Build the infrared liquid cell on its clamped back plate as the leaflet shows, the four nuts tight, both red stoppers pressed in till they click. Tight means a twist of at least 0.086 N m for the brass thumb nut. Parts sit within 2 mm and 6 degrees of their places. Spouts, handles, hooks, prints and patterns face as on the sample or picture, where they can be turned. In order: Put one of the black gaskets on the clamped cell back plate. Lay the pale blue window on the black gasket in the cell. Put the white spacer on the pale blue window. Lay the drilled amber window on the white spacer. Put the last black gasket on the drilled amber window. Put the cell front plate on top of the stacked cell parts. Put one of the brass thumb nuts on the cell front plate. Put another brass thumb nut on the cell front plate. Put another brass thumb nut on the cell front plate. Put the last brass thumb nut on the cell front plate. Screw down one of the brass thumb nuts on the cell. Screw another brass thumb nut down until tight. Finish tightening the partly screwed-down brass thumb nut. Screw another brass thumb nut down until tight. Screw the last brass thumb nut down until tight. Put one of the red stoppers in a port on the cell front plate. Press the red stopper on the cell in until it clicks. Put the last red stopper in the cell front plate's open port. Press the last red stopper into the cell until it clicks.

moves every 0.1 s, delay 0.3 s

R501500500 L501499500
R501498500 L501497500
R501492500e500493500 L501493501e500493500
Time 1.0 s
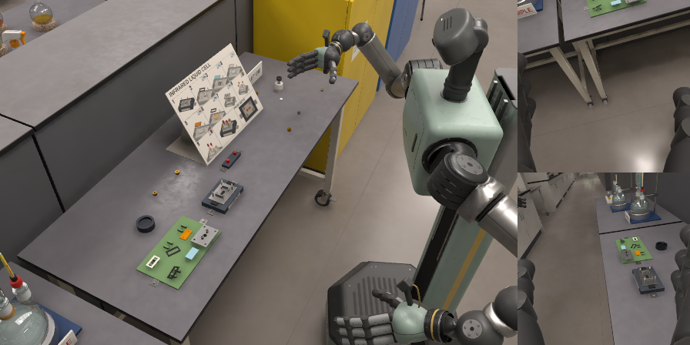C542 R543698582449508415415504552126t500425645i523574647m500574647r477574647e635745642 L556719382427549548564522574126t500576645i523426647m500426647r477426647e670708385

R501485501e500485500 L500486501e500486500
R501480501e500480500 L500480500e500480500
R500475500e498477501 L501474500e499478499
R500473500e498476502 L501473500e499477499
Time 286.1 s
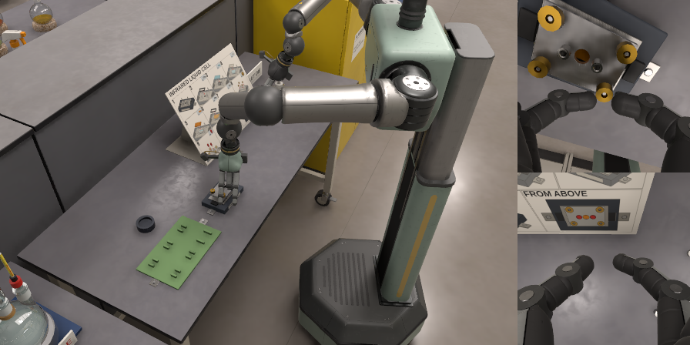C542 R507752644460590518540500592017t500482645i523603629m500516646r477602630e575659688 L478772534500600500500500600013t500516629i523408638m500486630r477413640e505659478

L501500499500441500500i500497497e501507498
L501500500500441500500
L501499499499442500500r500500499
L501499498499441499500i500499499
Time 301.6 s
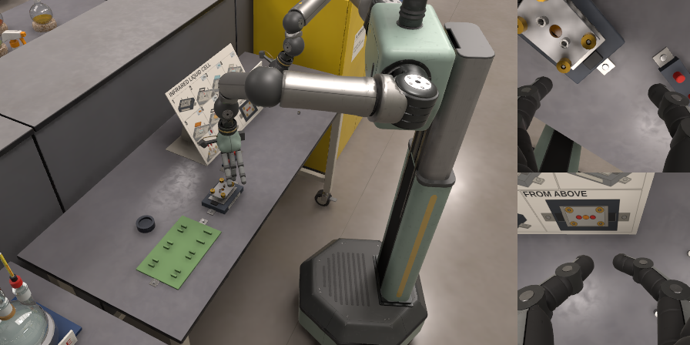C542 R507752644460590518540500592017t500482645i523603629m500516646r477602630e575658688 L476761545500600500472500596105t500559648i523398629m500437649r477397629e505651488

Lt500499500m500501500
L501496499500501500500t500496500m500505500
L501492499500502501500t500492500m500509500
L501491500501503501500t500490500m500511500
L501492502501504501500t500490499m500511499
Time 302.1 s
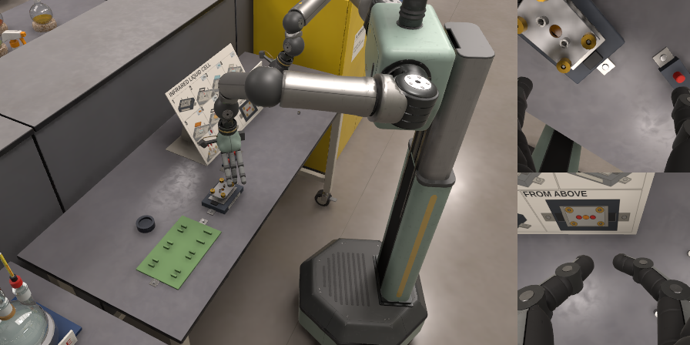C542 R507752644460590518540500592017t500482645i523603629m500516646r477602630e575658688 L476761545500600500472500596126t500574645i523398629m500427647r477397629e505651488

L500493504501505502500t500492499m500511499
L500494505502505502500t500493500m500511500
L500495506502505502500t500494500m500511500
L499496506501506502500t500494500m500511501
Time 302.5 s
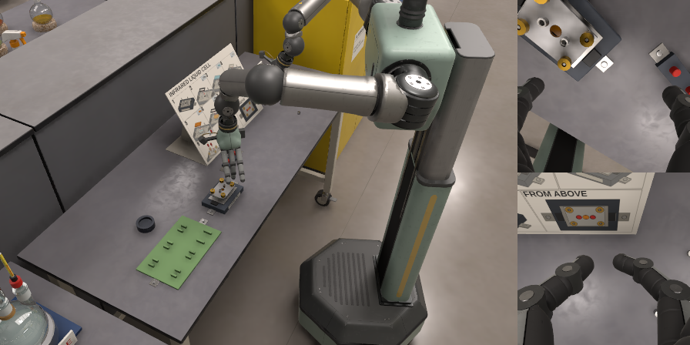C542 R507752644460590518540500592017t500482645i523603629m500516646r477602630e575658688 L476758545499600501476499597107t500564646i523398629m500439647r477397629e506649487

L500497507501506502500t500493499m500511500
L500497508501506502500t500492499m500512500
L500497508501506503500t500491500m500512500
L499498507501506503500t500491500m500512500
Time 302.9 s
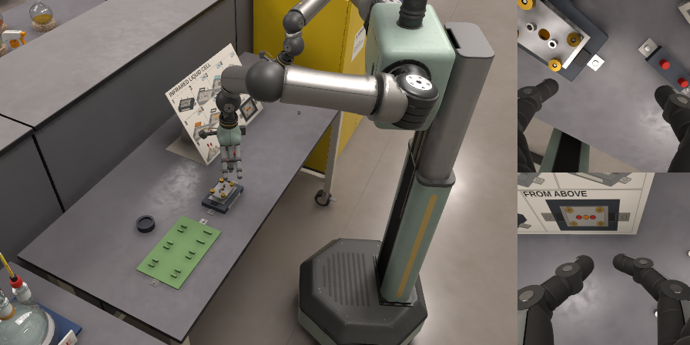C542 R507752644460590518540500592017t500482645i523603629m500516646r477602630e575658688 L475756548496600503484496599087t500557645i523398629m500452647r477397629e506647488

L500499507501506502500t500491500m500512500
L500498507502506502500t500491500m500512500
L500498507502506503500t500491500m500512500
L500499507501506503500t500490500m500507500
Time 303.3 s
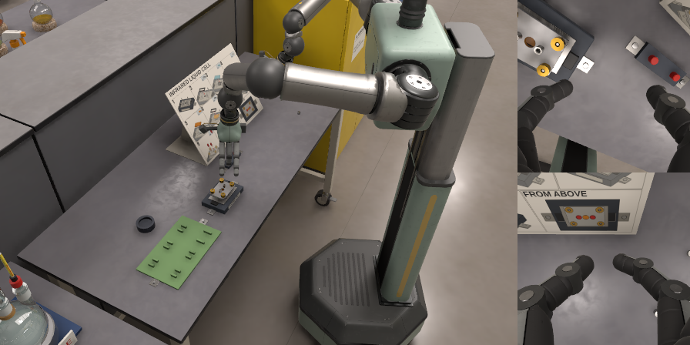C542 R507752644460590518540500592017t500482645i523603629m500516646r477602630e575658688 L475756552493600505494495600065t500548645i523398629m500465647r477397629e506646490

L500499508501506503500t500489500m500505500
L499499508501506503500t500488500m500504500
L500499507501506503500t500488500
L500500507501507503500t500488500
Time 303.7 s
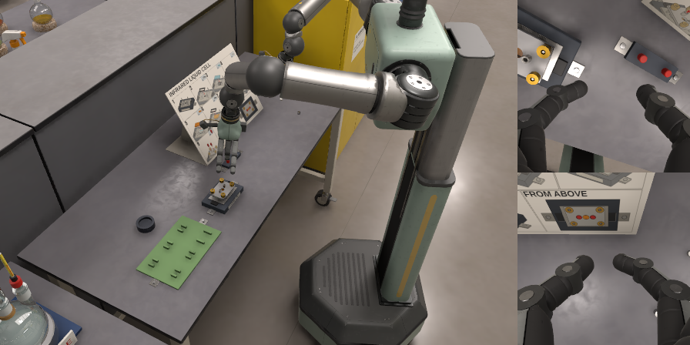C542 R507752644460590518540500592017t500482645i523603629m500516646r477602630e575658688 L474756556490599507503493600043t500539645i523398629m500478647r477397629e506646491

L500500507501507502500t500497499m500505498
L500501507500506502500t500491497i500504503m500516494r500503502
L500501507500506503500t500498500i500499500m500499500r500501500
L500502507501506503500t500496501m500496502r500499499
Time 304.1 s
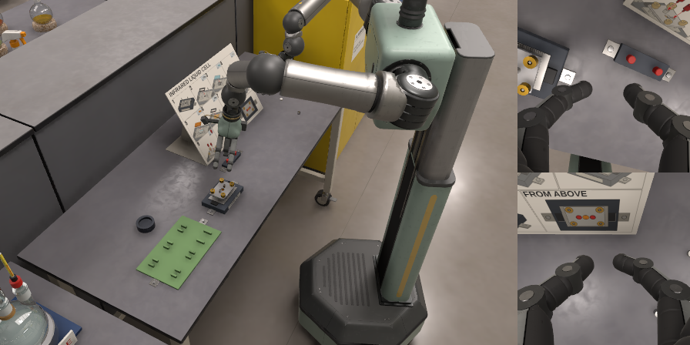C542 R507752644460590518540500592017t500482645i523603629m500516646r477602630e575658688 L473756560487599510513492599027t500526645i523398629m500482647r477397629e506645493

L500502507501506503500t500500501m500493503r500498498
L500503506501506503500t500494498i500502502m500509497r500502502
L500503506501506503500t500498500i500500501m500498500r500500501
L500504505500506503500
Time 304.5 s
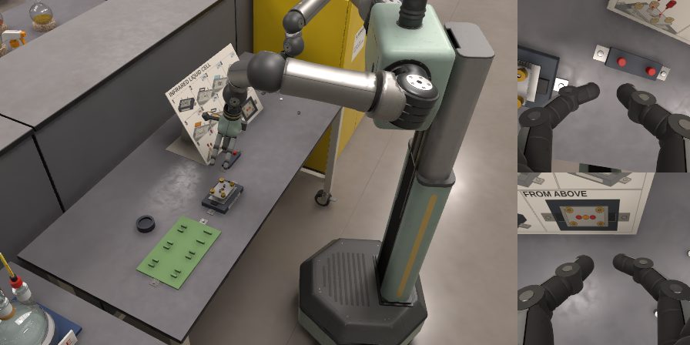C542 R507752644460590518540500592017t500482645i523603629m500516646r477602630e575658688 L473756563484598511523493597017t500521644i523398629m500486645r477399630e507646496

L500505505500506503500i500499499r500499499
L501506505501506503500m500497501
L501507504501506503500r500498498
L501507503500506503500i500498498
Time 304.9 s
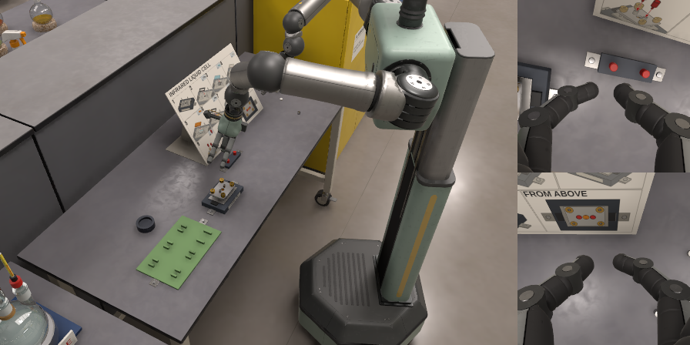C542 R507752644460590518540500592017t500482645i523603629m500516646r477602630e575658688 L472758566481597513532493595015t500519644i523398629m500486646r477397629e507647498

L501507502500506504500
L500507501500506504500e499509501
L501507501500506503500e499510500
L500507501500505503500e499511499
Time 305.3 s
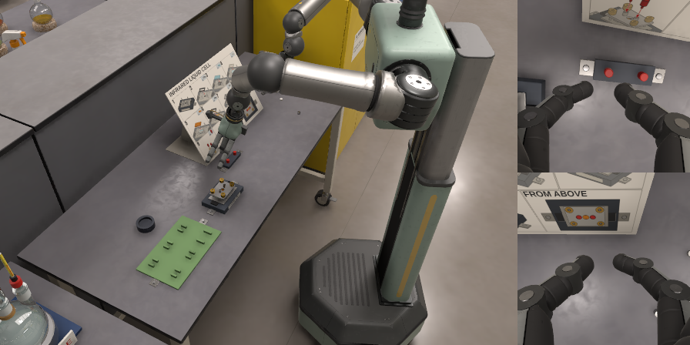C542 R507752644460590518540500592017t500482645i523603629m500516646r477602630e575658688 L472762569478596516541494591019t500519645i523399631m500483647r477400631e507648500

L501508501500505503500e499512498
L501508500500505503500e499512497
L502508500500505503500e499511496
L502507500500504502500e499511498
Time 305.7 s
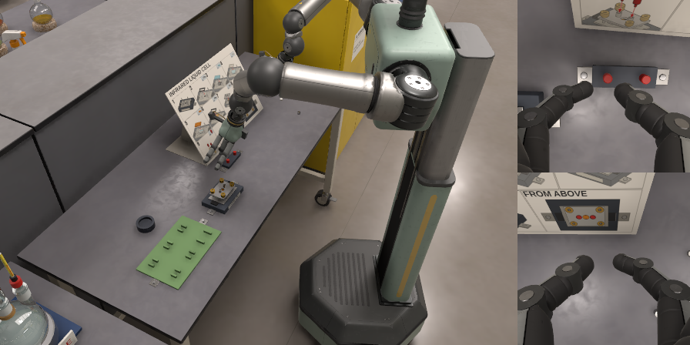C542 R507752644460590518540500592017t500482645i523603629m500516646r477602630e575659688 L472765570475595517549497587019t500519645i523399631m500483647r477399631e506652499

L500507499500503502500e499511500
L501508499500503502500e500509500
L500504499e500505501
Le500502503
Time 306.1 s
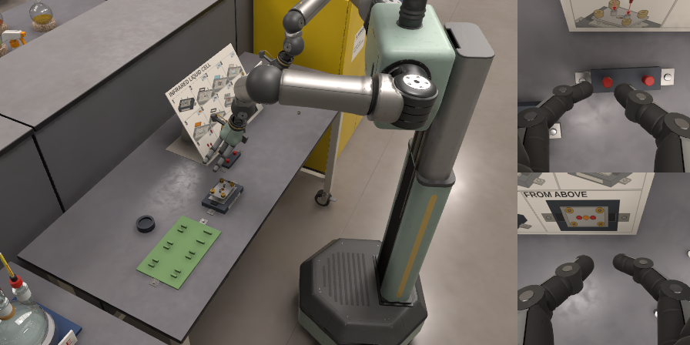C542 R507752644460590518540500592017t500482645i523603629m500516646r477602630e575658688 L472769570473594519556499583019t500519645i523399631m500483647r477399631e506658498

hold
hold
L503503501
L504508503e500513501
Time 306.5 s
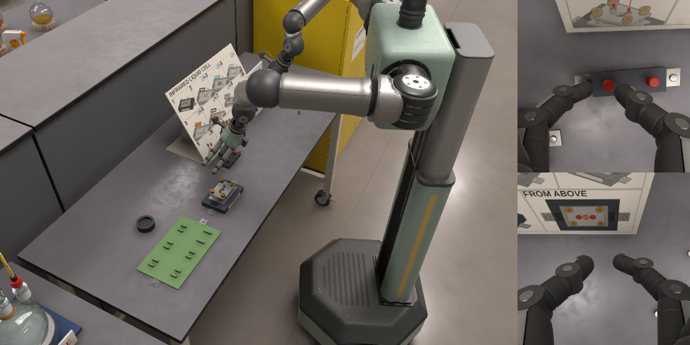C542 R507752644460590518540500592017t500482645i523603629m500516646r477602630e575658688 L471771570472594519557500582019t500519645i523399631m500483647r477399631e506658498

L503510503e500517499
L502511500e501515501
L502510500e501513502
L501509500
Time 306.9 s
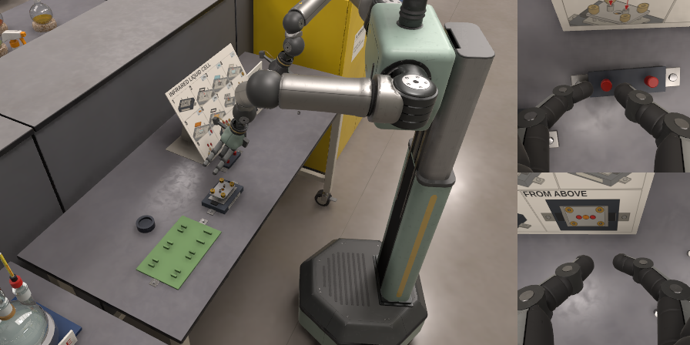C542 R507752644460590518540500592017t500482645i523603629m500516646r477602630e575658688 L472773571472594520557500582019t500519645i523399631m500483647r477399631e506661498

L501506499
hold
Lt500499500i500498498m500502500r500498498
Lt500496500m500505500
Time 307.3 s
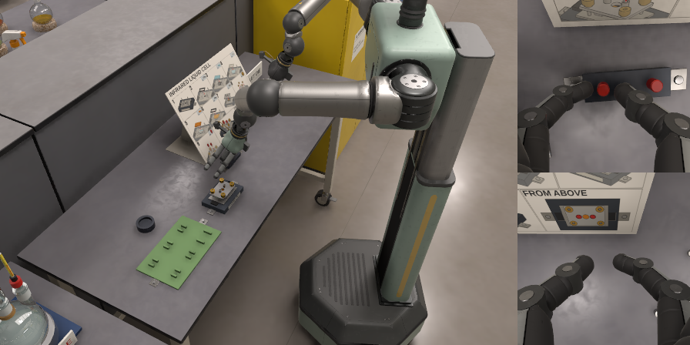C542 R508752644460590518540500592017t500482645i523603629m500516646r477602630e575658688 L473778572472594520557500582019t500519645i523399631m500483647r477399631e506666498

hold
Lt500496500m500505500r500498498
Lt500496500m500505500
Lt500496500m500505500
Lt500499500m500502499
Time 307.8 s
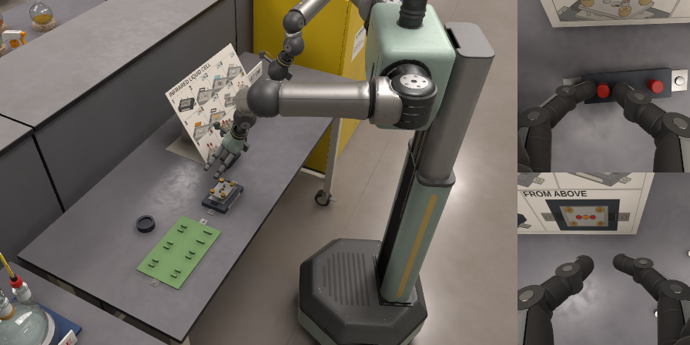C542 R507752644460590518540500592017t500482645i523603629m500516646r477602630e575658688 L472778572472594520557500582012t500516645i523400631m500487647r477399631e506666498

Lt500497498i500499499m500506497r500499499
Lt500495498i500502502m500509496r500502502
Li500505504r500505504
Li500506504r500506504
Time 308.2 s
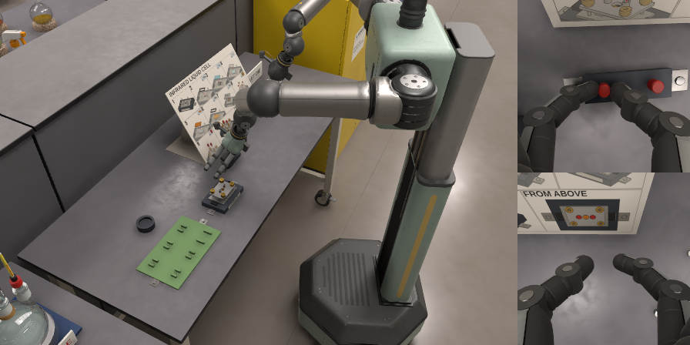C542 R507752644460590518540500592017t500482645i523603629m500516646r477602630e575658688 L472778572472594520557500582009t500515645i523400631m500488647r477400631e506666498

Li500505504r500505504
Li500506504r500506504
Li500507504r500507504
Li500504502r500504503
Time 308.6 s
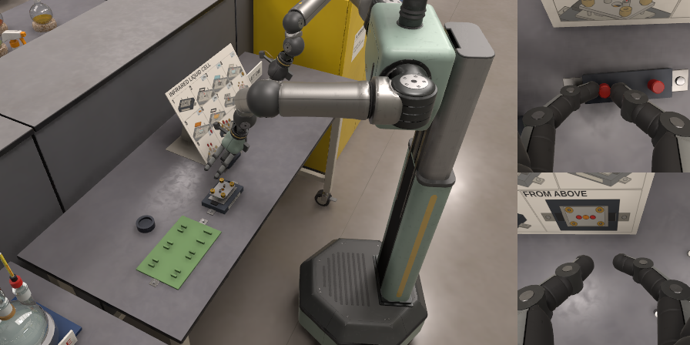C542 R507752644460590518540500592017t500482645i523603629m500516646r477602630e575658688 L472778572472594520557500582008t500515645i523406636m500489646r477406636e506666498

Li500504502r500504502
Li500505503r500504502
L501498499i500506503r500501501
L501497499r500503501
